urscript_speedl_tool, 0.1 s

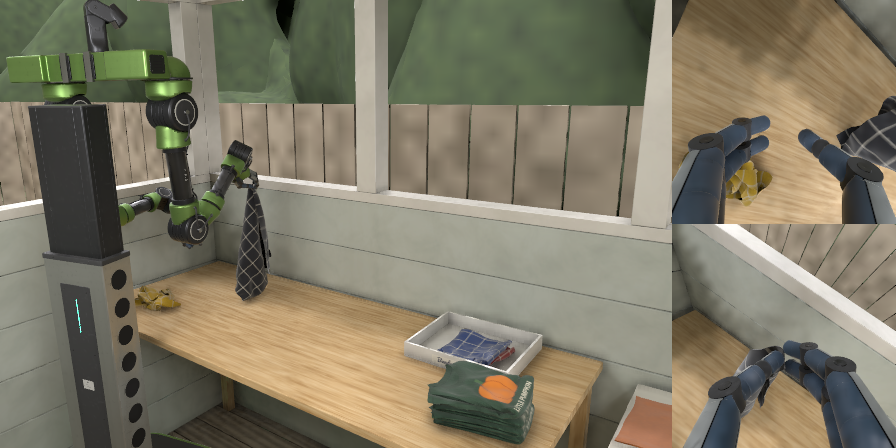R -341 388 2181, 33 53 78, 90 -43 -9, 0, tips 0 -9 147, 12 8 148, -12 7 149. L -621 657 2295, 25 97 5, 95 -23 -22, 30, tips 0 24 145, 12 -23 147, -12 -23 146. Base. Camera 1659, -1 25 97, 100 2 0

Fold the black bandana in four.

speedl(in_tool([-0.047, -0.025, -0.030, 0.07, 0.00, -0.07]), a=5) # right
rq_move(255) # right
set_thumb([0.000, 0.000, 0.000]) # right
set_index([0.000, 0.000, 0.000]) # right
set_middle([0.000, 0.000, 0.000]) # right
speedl(in_tool([0.000, 0.000, 0.000, 0.00, 0.00, 0.00]), a=5) # left
rq_move(195) # left
set_thumb([0.000, 0.000, 0.000]) # left
set_index([0.000, 0.000, 0.000]) # left
set_middle([0.000, 0.000, 0.000]) # left
set_base([0.000, 0.000, 0.00])
